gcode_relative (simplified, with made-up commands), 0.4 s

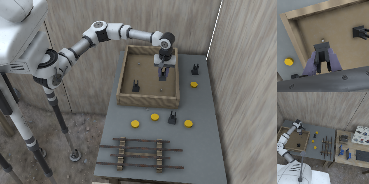R 778 210 151, -1 0 -100, -100 0 1, 27. Base. Camera 718 -801 1070, -5 68 -73, 100 8 1

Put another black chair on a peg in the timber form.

G91 G1 X0.1 Y-0.6 Z-55.1 A-0.5 B0.0 C-0.1 S0.0
